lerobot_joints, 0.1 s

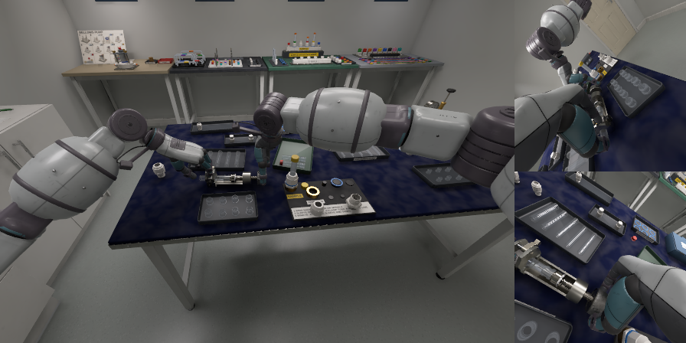R joints 121 31 -93 92 72 -78 65, 789 -35 32, -35 0 -93, 93 -2 -35, 30, tips 22 19 154, 23 87 154, 9 54 82. L joints 80 45 -37 99 89 -72 -59, 770 180 60, 27 -12 -95, -1 99 -13, 17, tips 21 -32 153, 23 -85 155, 9 -55 93. Torso joints 306. Base. Head -1 40. Camera 252 -3 505, 76 -2 -64, -2 -100 0
{"right_j1.pos": 121.2, "right_j2.pos": 30.7, "right_j3.pos": -93.5, "right_j4.pos": 92.3, "right_j5.pos": 71.8, "right_j6.pos": -78.1, "right_j7.pos": 65.3, "right_grip.pos": 26, "right_thumb_x.pos": 22.1, "right_thumb_y.pos": 19.5, "right_thumb_z.pos": 153.6, "right_index_x.pos": 22.5, "right_index_y.pos": 87.0, "right_index_z.pos": 154.0, "right_middle_x.pos": 8.7, "right_middle_y.pos": 53.6, "right_middle_z.pos": 82.4, "left_j1.pos": 80.5, "left_j2.pos": 44.9, "left_j3.pos": -37.0, "left_j4.pos": 98.8, "left_j5.pos": 89.5, "left_j6.pos": -72.4, "left_j7.pos": -58.7, "left_grip.pos": 15, "left_thumb_x.pos": 21.3, "left_thumb_y.pos": -31.8, "left_thumb_z.pos": 153.4, "left_index_x.pos": 22.5, "left_index_y.pos": -84.8, "left_index_z.pos": 154.9, "left_middle_x.pos": 8.9, "left_middle_y.pos": -54.6, "left_middle_z.pos": 92.9, "t1.pos": 305.6, "forward.pos": 0.0, "left.pos": 0.0, "turn_left.pos": 0.0, "pan.pos": -1.3, "tilt.pos": 40.3}

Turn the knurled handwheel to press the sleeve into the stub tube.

{"right_j1.pos": 120.6, "right_j2.pos": 24.4, "right_j3.pos": -92.0, "right_j4.pos": 75.5, "right_j5.pos": 88.9, "right_j6.pos": -87.1, "right_j7.pos": 52.3, "right_grip.pos": 13, "right_thumb_x.pos": 23.8, "right_thumb_y.pos": 55.1, "right_thumb_z.pos": 145.1, "right_index_x.pos": 27.1, "right_index_y.pos": 56.3, "right_index_z.pos": 144.4, "right_middle_x.pos": 8.7, "right_middle_y.pos": 54.6, "right_middle_z.pos": 79.4, "left_j1.pos": 80.5, "left_j2.pos": 44.5, "left_j3.pos": -38.5, "left_j4.pos": 97.8, "left_j5.pos": 87.8, "left_j6.pos": -73.1, "left_j7.pos": -59.1, "left_grip.pos": 11, "left_thumb_x.pos": 21.1, "left_thumb_y.pos": -31.3, "left_thumb_z.pos": 153.4, "left_index_x.pos": 25.5, "left_index_y.pos": -76.9, "left_index_z.pos": 153.9, "left_middle_x.pos": 8.8, "left_middle_y.pos": -54.6, "left_middle_z.pos": 93.0, "t1.pos": 305.9, "forward.pos": -0.1, "left.pos": -0.1, "turn_left.pos": 0.0, "pan.pos": -1.5, "tilt.pos": 40.4}
